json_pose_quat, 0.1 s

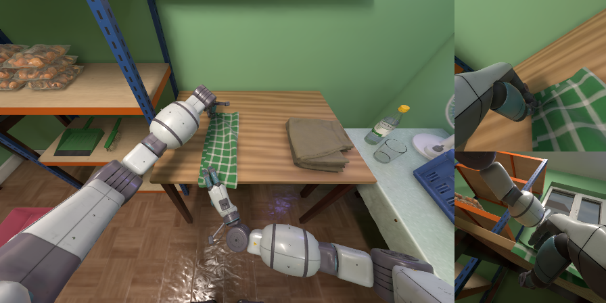R 552 80 756, 84 40 -36, 34 14 93, 71, tips 21 12 153, 30 103 154, 6 103 154. L 952 87 792, 14 1 -99, -99 -7 -14, 0, tips 19 -51 153, 31 -62 155, 5 -56 152. Base. Head 0 52. Camera 210 0 1386, 62 0 -78, 0 -100 0
{"right": {"position": [0.552, 0.080, 0.756], "rotation": [0.299, 0.449, 0.692, 0.479], "gripper": 0.071, "thumb": [0.021, 0.012, 0.153], "index": [0.030, 0.103, 0.154], "middle": [0.006, 0.103, 0.154]}, "left": {"position": [0.952, 0.087, 0.792], "rotation": [0.052, -0.730, 0.679, -0.050], "gripper": 0.000, "thumb": [0.019, -0.051, 0.153], "index": [0.031, -0.062, 0.155], "middle": [0.005, -0.056, 0.152]}, "base": [0.000, 0.000, 0.000], "head": [0.001, 0.899]}

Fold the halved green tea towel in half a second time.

{"right": {"position": [0.552, 0.080, 0.748], "gripper": 0.070, "thumb": [0.021, 0.013, 0.153]}, "left": {"position": [0.952, 0.087, 0.787], "rotation": [0.052, -0.731, 0.679, -0.049], "thumb": [0.027, -0.085, 0.136], "index": [0.028, -0.036, 0.142], "middle": [0.007, -0.050, 0.148]}}
